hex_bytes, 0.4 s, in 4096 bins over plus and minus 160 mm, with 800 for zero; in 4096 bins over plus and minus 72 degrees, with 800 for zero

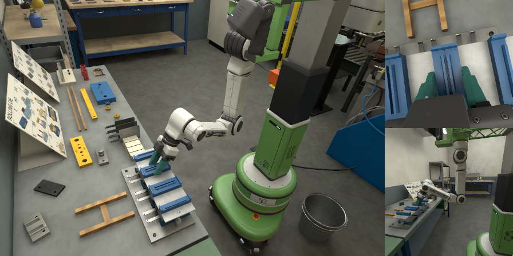R -106 736 698, -44 86 -25, -47 2 88, 44. Base. Camera 841, 3 61 79, 100 -5 0

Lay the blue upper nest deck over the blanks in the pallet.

7D880584B800800800A3D800800800
